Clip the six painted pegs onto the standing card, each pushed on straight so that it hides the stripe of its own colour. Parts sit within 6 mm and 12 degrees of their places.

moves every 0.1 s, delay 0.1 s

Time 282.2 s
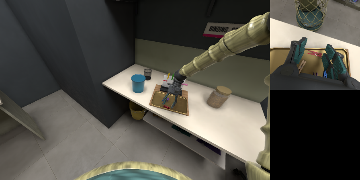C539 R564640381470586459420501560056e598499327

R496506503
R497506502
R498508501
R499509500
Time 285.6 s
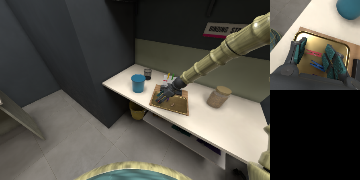C539 R551646401454587518537500593059e598496324

hold
R500499500
R500492500e501496495
R500485499500503500500
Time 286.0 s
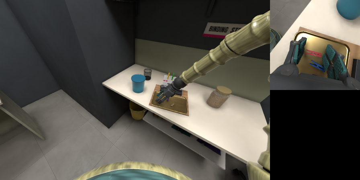C539 R551644401454587518537500593058e597495323

R500485498499511498500
R499488498499519496462
R497491498499527495500
R498493498500533495500
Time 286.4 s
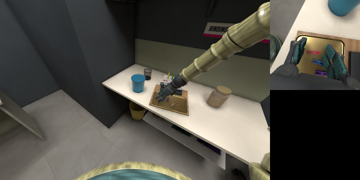C539 R551639401464589528561499579039e589487319

R498496497502536496500
R498497497504536497500
R499498498506537498500
R499499498508537500500e520508503
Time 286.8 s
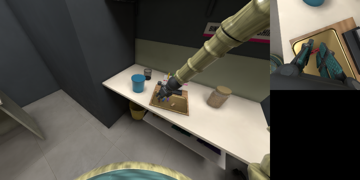C539 R551637400490588547593492535020e583482317

R499501498510536502500
R498502499512534503500
R499503499512530503500e514524517
R498504500512526503500
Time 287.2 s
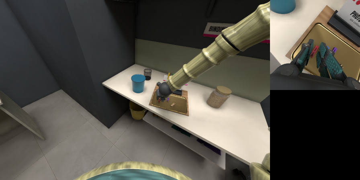C539 R550638399515579559598494483020e593491322

R497505500510518502500
R499506500507511501500
R500504500503505501500
hold
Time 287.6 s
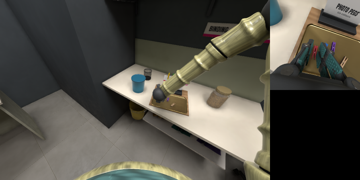C539 R550640399525573563593499463020e593497327

hold
hold
hold
hold
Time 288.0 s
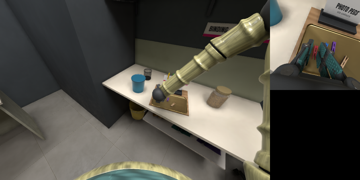C539 R550640399525573563593500464020e593497327

R500500500
R501501500
hold
R500500500
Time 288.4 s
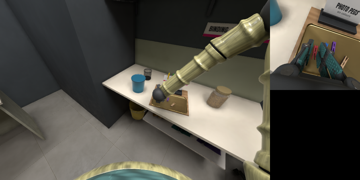C539 R550640399525573563593500464020e593498328

hold
hold
R502503499
R505507498
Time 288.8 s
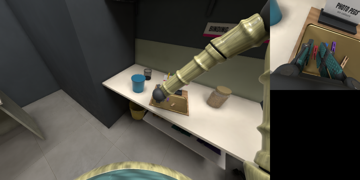C539 R551641399525573563593499464020e594498328

R504509498
R501509499
R499507500
R499504500
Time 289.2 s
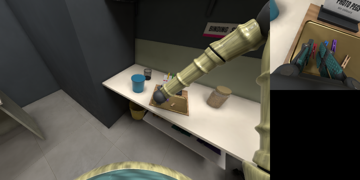C539 R552645398525573563593499464020e595501330

hold
R500500500
R500500500500500500480
hold
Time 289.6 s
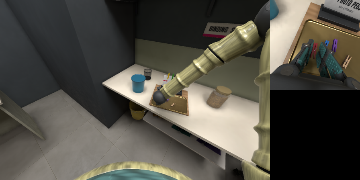C539 R552645398525573563593499464014e595501330

hold
hold
hold
hold
R500491501500501500500e496491495
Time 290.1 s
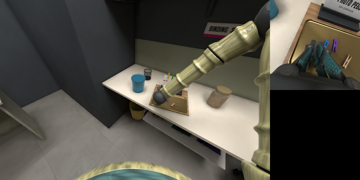C539 R552645398525573563593499464007e595501330

R500482504499503501500
R500480512497511503500
R501481522495520504500
R501482532493527505500e487500505
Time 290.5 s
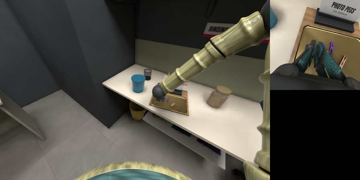C539 R552637404532577556586502449007e589496328

R501482538493533505500e489510513
R503484539495536504500
R502486539496536502500
R501487540497536500500
